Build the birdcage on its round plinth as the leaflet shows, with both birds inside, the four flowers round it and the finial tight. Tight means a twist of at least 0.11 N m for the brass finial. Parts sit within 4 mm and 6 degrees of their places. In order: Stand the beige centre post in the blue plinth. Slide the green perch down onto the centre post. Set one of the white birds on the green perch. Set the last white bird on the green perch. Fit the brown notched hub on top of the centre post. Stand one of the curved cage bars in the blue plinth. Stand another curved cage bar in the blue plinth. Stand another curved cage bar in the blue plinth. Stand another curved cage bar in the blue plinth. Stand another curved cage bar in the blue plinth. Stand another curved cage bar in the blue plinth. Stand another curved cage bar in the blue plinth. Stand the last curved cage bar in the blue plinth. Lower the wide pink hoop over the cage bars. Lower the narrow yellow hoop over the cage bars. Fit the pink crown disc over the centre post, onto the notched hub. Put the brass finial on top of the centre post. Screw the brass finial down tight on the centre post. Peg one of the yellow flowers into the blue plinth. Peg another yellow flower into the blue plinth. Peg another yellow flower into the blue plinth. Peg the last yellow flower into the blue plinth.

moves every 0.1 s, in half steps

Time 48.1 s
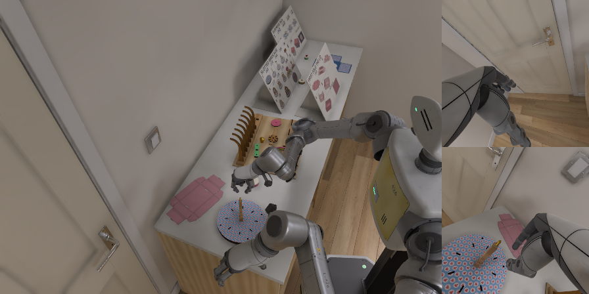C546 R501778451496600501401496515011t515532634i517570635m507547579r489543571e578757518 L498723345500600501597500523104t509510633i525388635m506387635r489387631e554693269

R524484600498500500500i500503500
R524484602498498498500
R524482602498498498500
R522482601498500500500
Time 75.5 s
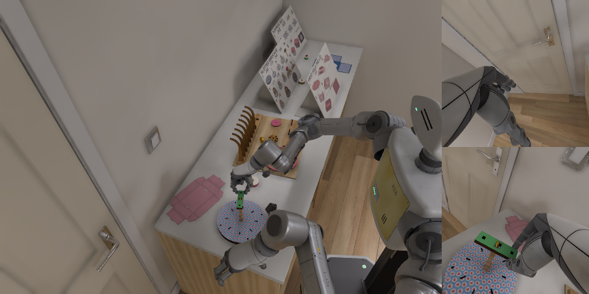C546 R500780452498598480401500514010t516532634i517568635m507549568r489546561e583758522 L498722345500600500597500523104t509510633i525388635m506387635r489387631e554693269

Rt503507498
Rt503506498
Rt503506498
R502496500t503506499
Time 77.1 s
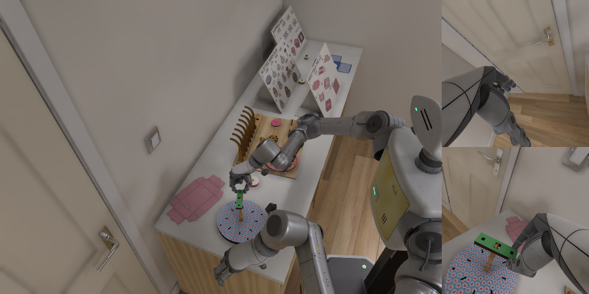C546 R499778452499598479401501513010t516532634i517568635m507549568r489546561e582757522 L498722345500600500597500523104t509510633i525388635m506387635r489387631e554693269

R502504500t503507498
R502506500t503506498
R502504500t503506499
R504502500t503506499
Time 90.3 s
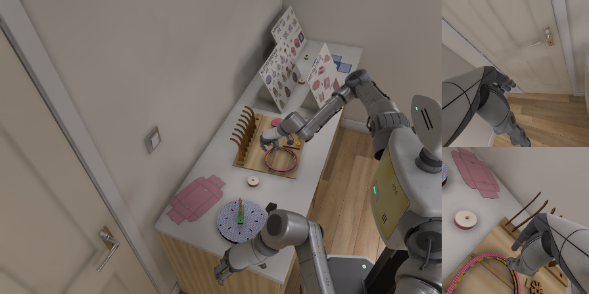C546 R538798529504599511403501523007t516534634i517567636m507547581r489544572e638724552 L498722345500600500597500523104t509510633i525388635m506387635r489387631e554693269

R556508592514504499500e543442507
R556508592514504497500
R556508592514504497500
R556508592514504497500
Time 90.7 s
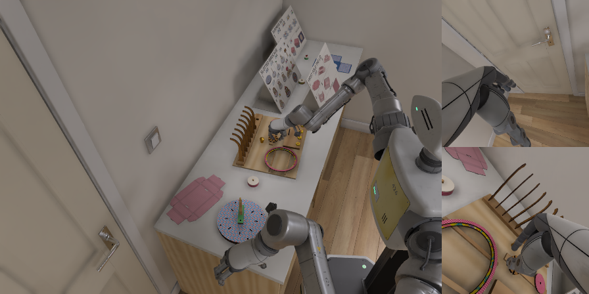C546 R548800547506598519403501525007t516534634i517567636m507547581r489544572e647711553 L498722345500600500597500523104t509510633i525388635m506387635r489387631e554693269

R556508590514504497500
R556508590514506497500
R556508592514506497500
R556510592514504497500
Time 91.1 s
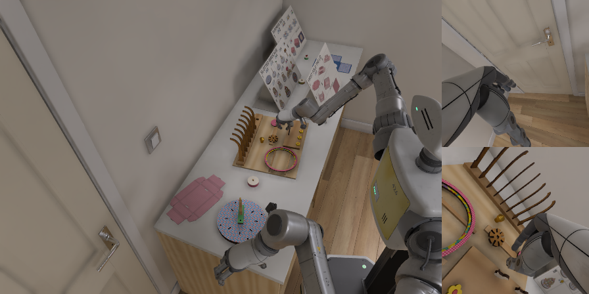C546 R562803571509595530404500529007t516534634i517567636m507547581r489544572e655706551 L498722345500600500597500523104t509510633i525388635m506387635r489387631e554693269

R553510588514504497500e524496494
R551510584514504495500
R546508576512504497500
R539508563508502499500
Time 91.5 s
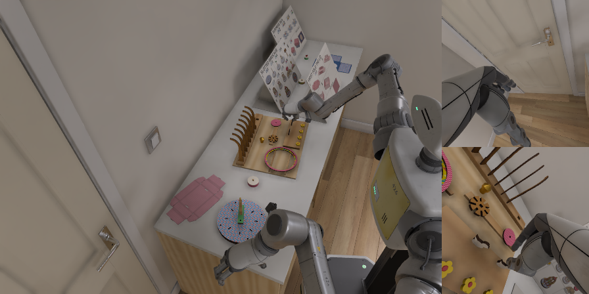C546 R573805590513592537405500532007t516534634i517567636m507547581r489544572e660706550 L498722346500600500597500523104t509510633i525388635m506387635r489387631e554693269

R534508551
R525506536
R516508523502502500500
R507504509
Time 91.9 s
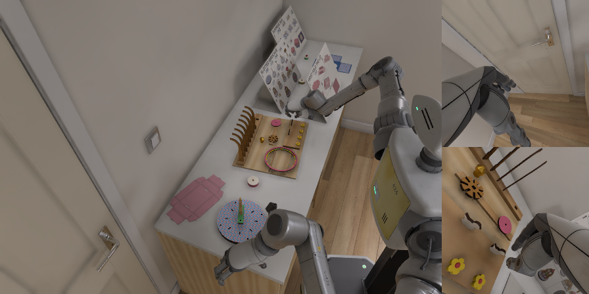C546 R577807597513592538405500532007t516534634i517567636m507547581r489544572e662708549 L498722346500600500597500523104t509510633i525388635m506387635r489387631e554693269

hold
R502496498
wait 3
R502496496
hold
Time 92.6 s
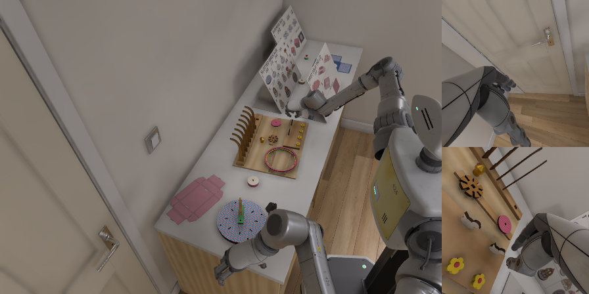C546 R577807597513592538405500532007t516534634i517567636m507547581r489544572e662709549 L498722346500600500597500523104t509510633i525388635m506387635r489387631e554693269

hold
hold
R497502486
R494510476
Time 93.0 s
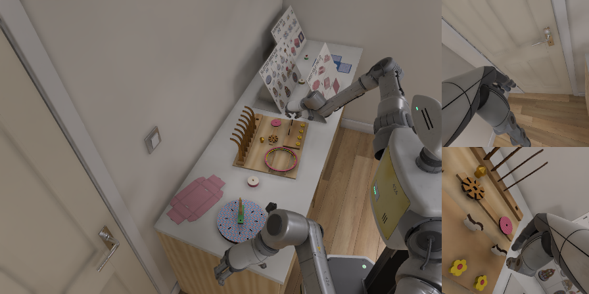C546 R577808596513592538405500532007t516534634i517567636m507547581r489544572e662709549 L498722345500600500597500523104t509510633i525388635m506387635r489387631e554693269

R494522474
R496530478
R497526488
R500520494
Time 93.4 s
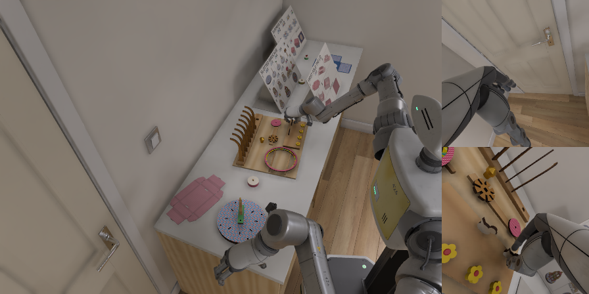C546 R575814592513591538405500532007t516534634i517567636m507547581r489544572e662716548 L498722346500600500597500523104t509510633i525388635m506387635r489387631e554693269

R502510496
hold
hold
Ri500498500
Rt500503501i500495500
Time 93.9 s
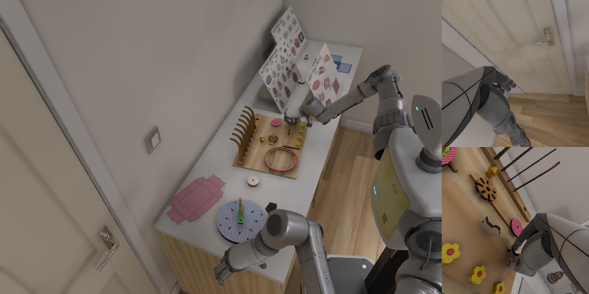C546 R575815592513591538405500532006t516534634i517566636m507547581r489544572e663718548 L498722345500600500597500523104t509510633i525388635m506387635r489387631e554693269

R502498500i500495500
Rt500504500i500494500
Rt501506500i501494500
Ri501494500
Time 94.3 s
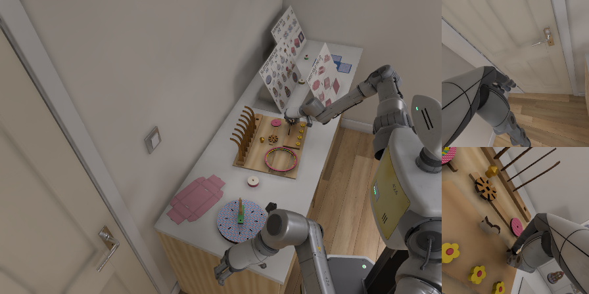C546 R575815592513591538405500532000t516538634i517560636m507547581r489544572e663718548 L498722346500600500597500523104t509510633i525388635m506387635r489387631e554693269

Rt501505500i501495500
Rt500503499i500496499m500500499r500500499
Rt500507497i501491496m500500497r500500497
Rt501508497i501493497m500500496
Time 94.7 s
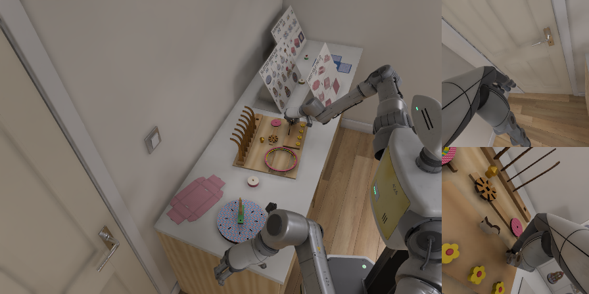C546 R575815592513591538405500532000t516538635i518556636m507547579r489544570e662718548 L498722345500600500597500523104t509510633i525388635m506387635r489387631e554693269

Rt501509497i501495498r500500497
Rt501509497i501496498m500500497r500500497
R504496498t501509497i501496498m500500497r500500497
R504488498
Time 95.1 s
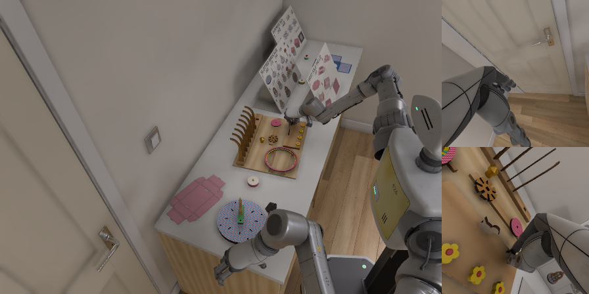C546 R575815592513592538405500532000t517538635i518556636m507547575r489544566e663718548 L498722346500600500597500523104t509510633i525388635m506387635r489387631e554693269

R504478498m500500497r500500497
R502474498
R502476496m500500497r500501497
R502484498
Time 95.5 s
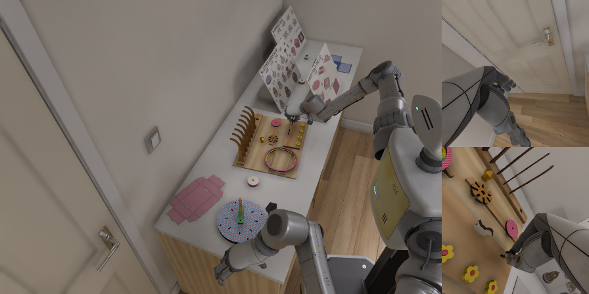C546 R575810592513591538405500532000t516538635i518555636m507547571r489544563e663713549 L498722345500600500597500523104t509510633i525388635m506387635r489387631e554693269

Ri500497498m500501498r500501499
hold
R500498498m500501499r500501499
R500496496e494490502
